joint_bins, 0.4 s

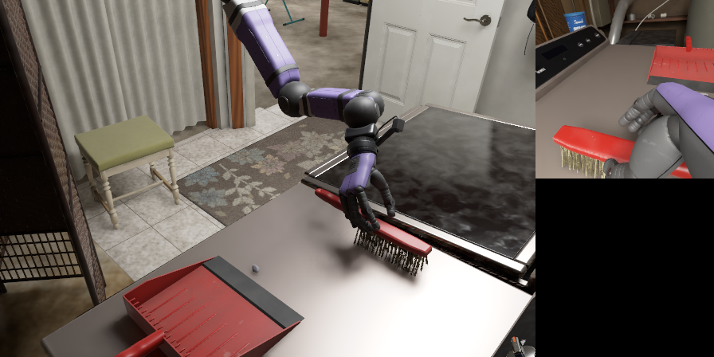R joints -46 40 74 62 -51 31, 615 383 83, 44 52 -73, 77 -64 0, 45, tips 15 18 122, 21 78 123, 4 79 122, -12 79 120, -28 81 106. Torso joints 565. Base. Camera 1339 221 669, -82 -8 -57, -9 100 0

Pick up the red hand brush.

129 124 120 115 134 144 131 128 124 128 128 132 128 128 129 128 128 128 128 128 127 129 128 128 128 128
